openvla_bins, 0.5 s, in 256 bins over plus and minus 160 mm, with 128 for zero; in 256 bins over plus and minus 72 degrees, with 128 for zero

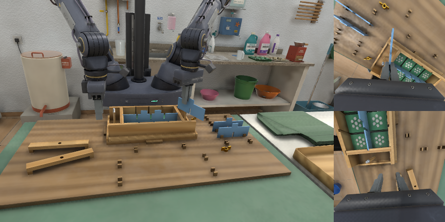R -228 6 701, -7 90 43, 22 44 -87, 36. L 72 -40 790, -7 90 43, -76 24 -61, 3. Base. Camera 452, 7 -90 -43

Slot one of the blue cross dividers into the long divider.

45 172 99 128 128 128 84 68 120 149 125 167 148 0 128 128 128
